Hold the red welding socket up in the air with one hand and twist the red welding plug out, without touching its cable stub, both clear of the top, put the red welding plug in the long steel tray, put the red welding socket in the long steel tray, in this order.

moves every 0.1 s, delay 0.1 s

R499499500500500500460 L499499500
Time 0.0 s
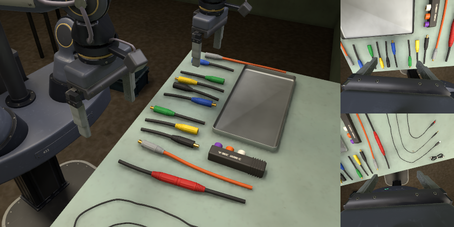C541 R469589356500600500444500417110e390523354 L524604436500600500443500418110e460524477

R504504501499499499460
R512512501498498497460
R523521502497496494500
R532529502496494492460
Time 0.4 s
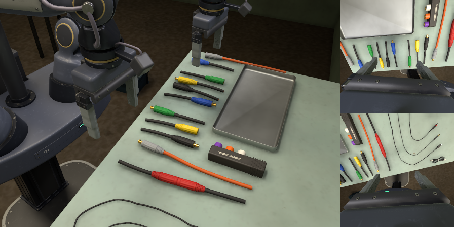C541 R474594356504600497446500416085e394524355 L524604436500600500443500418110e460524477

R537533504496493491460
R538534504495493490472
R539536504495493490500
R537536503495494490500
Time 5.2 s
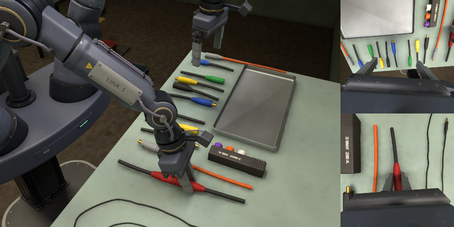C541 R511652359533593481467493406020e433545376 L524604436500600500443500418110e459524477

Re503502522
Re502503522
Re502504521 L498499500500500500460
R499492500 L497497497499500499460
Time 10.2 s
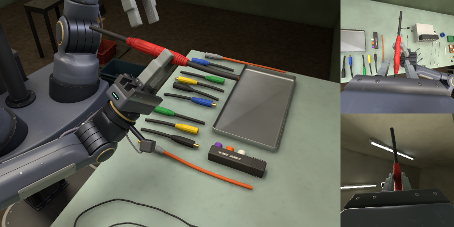C541 R499564372566431530542567561020e402597302 L486555382530584456445478420042e447521482

R499499502
hold
hold
L498505500
L497512498
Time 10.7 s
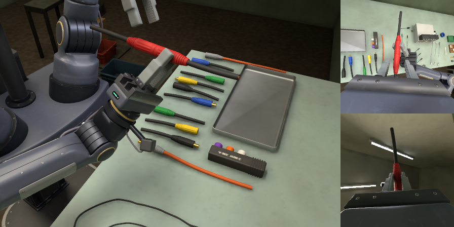C541 R499564372566431530542567561020e402597302 L486555382530584456445478420042e447521482

L497519497
L497523497
L497520498
L498515498500500499500
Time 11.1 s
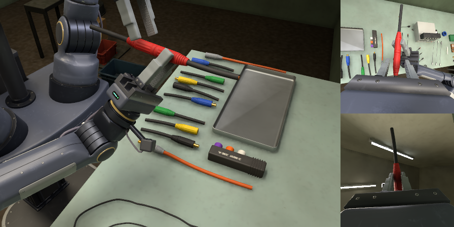C541 R499564372566431530542567561020e402597302 L485563381530585456445478420042e447521482

L498508499
hold
hold
L499499501500500500460
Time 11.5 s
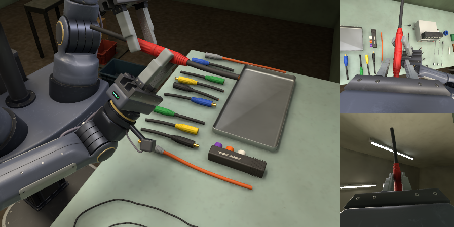C541 R499564372566431530542567561020e402597302 L485566380531584456445478420042e447521482

L499499501500500500460
L499500501500500500460
hold
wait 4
L499499501500500500471
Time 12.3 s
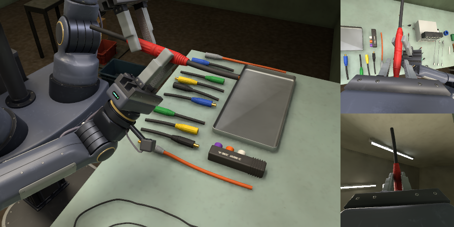C541 R499564372566431530542567561020e402597302 L485567380531584456445478420022e447521482

hold
hold
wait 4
L500499500498500501500
L500499500496500503500
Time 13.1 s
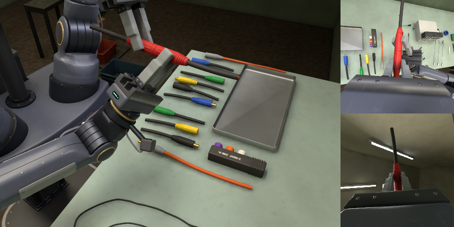C541 R499564372567432530542568561020e402597302 L485567380530584456445478420021e447521482

R499499501501500499500 L500499500495500504500
L500498500494500504500
L499498500494500504500
R498498501 L499498500493500504500
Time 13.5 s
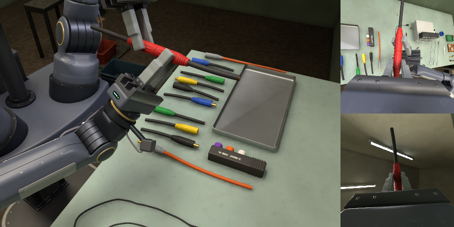C541 R499564372567432530542568560021e402597302 L485567380526583450446470422021e446521484

L499499500494500503500
L499499500494500503500
L499499500493499504500
L499499500493499505500
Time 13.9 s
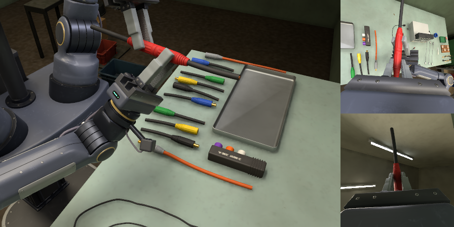C541 R499564372567432530542568560021e402596302 L485567380523580444447462424021e444522486

L500499500494500504500
L500499500494500504500
L499499500494500504500
L499499500494499504500
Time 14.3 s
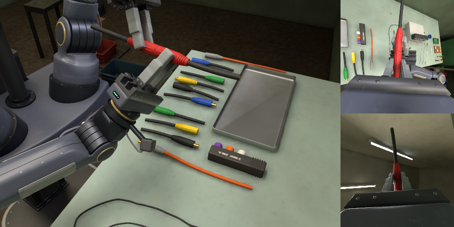C541 R499564372567432530542568560021e402596302 L485566380518577439449454427021e442522488

L499499500494499504500
L499499500494500504500
hold
hold
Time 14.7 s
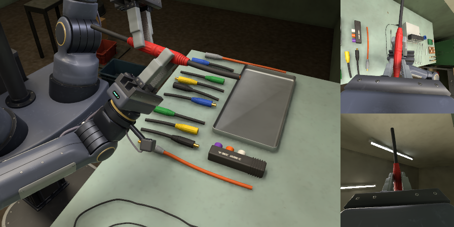C541 R499564372567432530542568560021e402597302 L485566380515574434451448430021e441522489

hold
L500499500499500501510
hold
hold
hold
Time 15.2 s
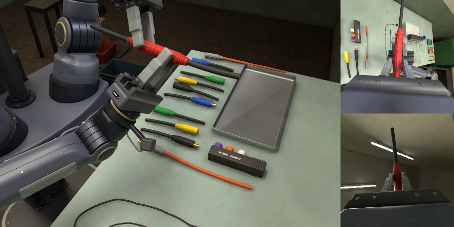C541 R499564372566431530543567561021e403597302 L485566380515574434452447430031e441522489

hold
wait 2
L498499500
hold
hold
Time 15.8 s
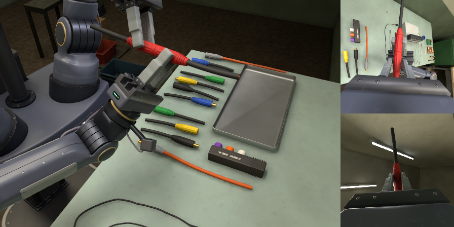C541 R499564372566431529543567561021e403597302 L485566380515573434452447430031e441522489

L498500501
hold
hold
L499499500503502502500
L499500500507504504500
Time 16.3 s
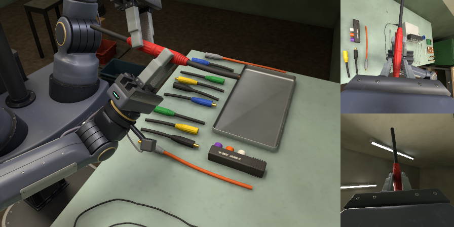C541 R499564372566431529543567561021e403597302 L485566380514574434452447430031e442522488

L500501500511506506500
L500501500513507507500
L499501500513507506500
L499501500510506505500
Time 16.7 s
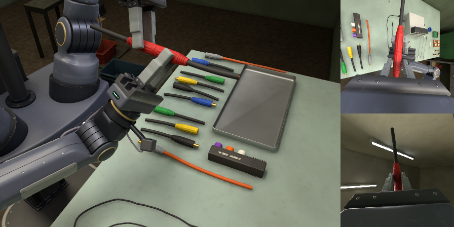C541 R499564372566431529543567561021e403597302 L485567379502584446450454427031e449521480

hold
hold
hold
L499499501500500500469
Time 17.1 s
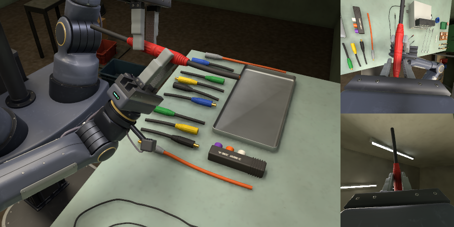C541 R499564372566431529543567561021e403597302 L485567379497587452448457426031e451521477

hold
hold
hold
hold
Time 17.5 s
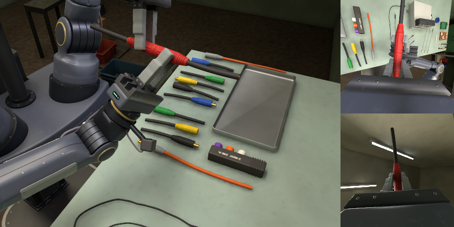C541 R499564372566431529543567561021e403597302 L485567379497587452449457426021e451521477

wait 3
R499499500500500500510
R499499500500500500509
hold
hold
R499500501498499501500
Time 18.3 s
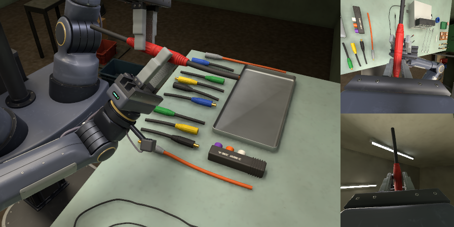C541 R499564372566431529543567561031e402597302 L485567379497588452449457426021e451521477

R500500502494498502500
R500499502490496503500
R499498503486495504500e484474497
R499499502485495505500
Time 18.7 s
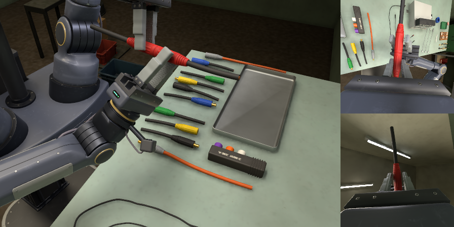C541 R499564372567437539538574556030e398590301 L485567379496588452449457426021e451521477

R499499501487496504500
R500500501492497503500
L499499501
hold
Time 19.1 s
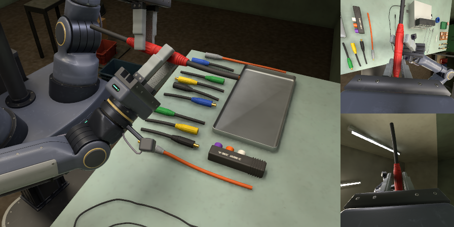C541 R499564372567447552531584545030e394582302 L485567379497588452449457426021e451521477

hold
R499499501500500500470
hold
hold
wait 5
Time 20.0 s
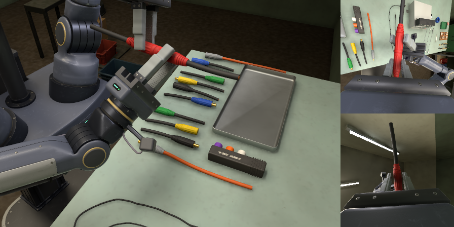C541 R499564372567448552531584545026e394582302 L485567379497588452449457426021e451521477

hold
hold
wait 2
L499499501499500501500
L499499500497500502500
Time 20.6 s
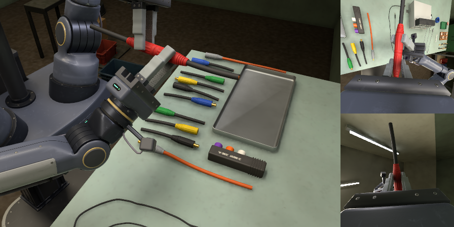C541 R499564372568448552531584545020e394582302 L485567379496587451449457426021e451521478

L499499500496500503500
L499499500495500503500
L499499500495500503500
L499499500495500503500
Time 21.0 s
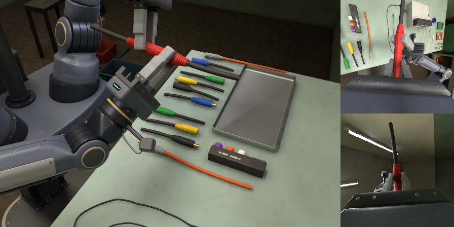C541 R499565372568449553530585544021e394581302 L485567379493585447450451428021e450521479

L499499500495500503500
L499499500494500504500
L499498500494499504500
L499498500495499503500
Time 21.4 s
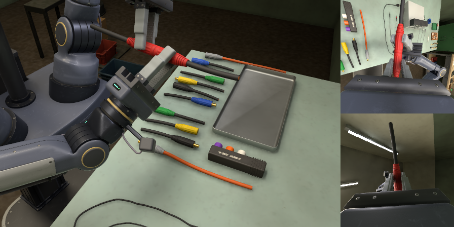C541 R500564372568449553530585544021e394581302 L485567379490581442452445431021e450521480

L499499500495500503500
L499499500495500504500
L499499500495500504500
L499498499495500503500
